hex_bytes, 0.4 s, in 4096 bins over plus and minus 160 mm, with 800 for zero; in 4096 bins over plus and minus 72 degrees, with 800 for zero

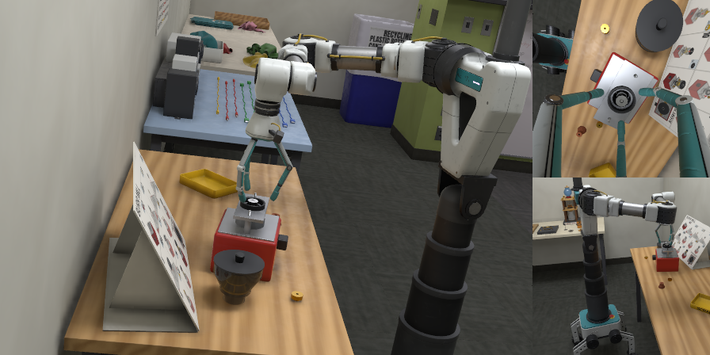R 55 581 1523, 0 100 0, -99 0 11, 77, tips 0 -45 199, 39 22 200, -39 23 200. Base. Camera 772, 5 33 94, 99 -14 0

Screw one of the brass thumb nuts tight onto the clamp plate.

91D6DC7B480180069AB0380089A8007777B880188B7AF7FF800800800
